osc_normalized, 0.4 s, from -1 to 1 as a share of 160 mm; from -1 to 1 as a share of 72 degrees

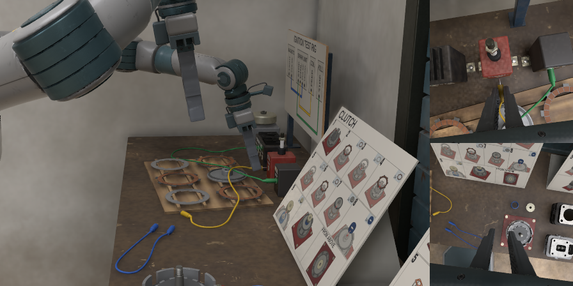R 476 -349 328, 17 -3 -99, -16 -99 0, 28. L 775 195 46, 27 -5 -96, -17 -99 0, 10. Base. Camera 232 -1372 561, 25 93 -26, 97 -26 1

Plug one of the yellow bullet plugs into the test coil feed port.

[0.000, 0.000, 0.000, 0.000, 0.000, 0.000, 0.57, 0.057, -0.006, 0.002, 0.000, 0.000, 0.000, 0.99, 0.000, 0.000, 0.000]
